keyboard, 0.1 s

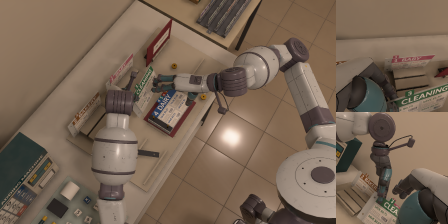R 116 1144 589, -36 93 9, -90 -37 22, 119, tips 22 -14 152, 30 129 154, 6 130 154. L -29 1217 607, 57 78 27, 80 -43 -42, 0, tips 22 -49 153, 30 -69 154, 6 -69 155. Base. Camera 1386, 8 91 41, 100 -9 0

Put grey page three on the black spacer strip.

L> d4 r2 s11 k1 q1 l4
